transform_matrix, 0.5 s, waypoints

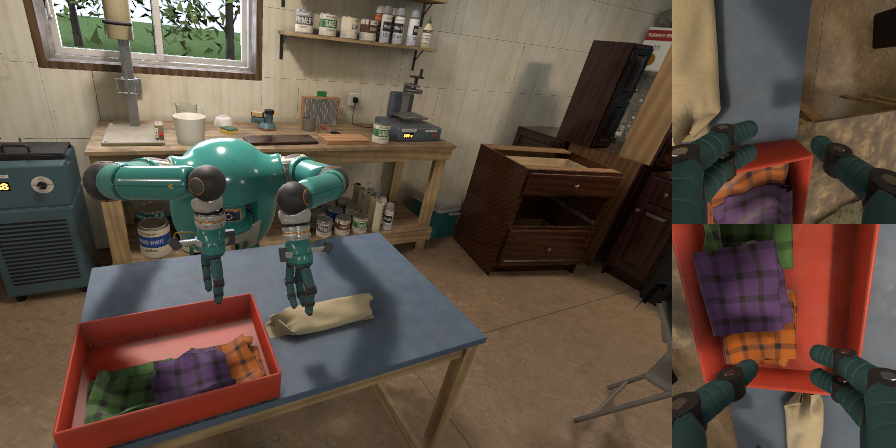R 650 -126 168, 19 1 -98, -98 -2 -19, 44, tips 0 -31 146, 12 30 147, -12 30 147. L 728 48 150, 41 2 -91, 91 2 41, 46, tips 0 32 146, 12 -31 147, -12 -31 147. Base. Camera 1322 -199 689, -79 40 -46, 40 91 11
right matrix: 0.021 -0.982 0.190 0.650 -1.000 -0.020 0.005 -0.126 -0.002 -0.190 -0.982 0.168; gripper: 0.044; thumb: 0.000 -0.031 0.146; index: 0.012 0.030 0.147; middle: -0.012 0.030 0.147
left matrix: -0.027 0.912 0.409 0.728 1.000 0.021 0.019 0.048 0.008 0.409 -0.913 0.150; gripper: 0.046; thumb: 0.000 0.032 0.146; index: 0.012 -0.031 0.147; middle: -0.012 -0.031 0.147
base: 0.000 0.000 0.000

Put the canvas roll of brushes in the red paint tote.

right matrix: 0.021 -0.989 0.148 0.644 -1.000 -0.021 0.002 -0.088 0.001 -0.148 -0.989 0.162; gripper: 0.059; thumb: 0.000 -0.039 0.146; index: 0.012 0.037 0.147; middle: -0.012 0.038 0.147
left matrix: -0.027 0.948 0.318 0.700 1.000 0.024 0.014 0.095 0.006 0.318 -0.948 0.150; gripper: 0.060; thumb: 0.000 0.039 0.146; index: 0.012 -0.037 0.147; middle: -0.012 -0.037 0.147
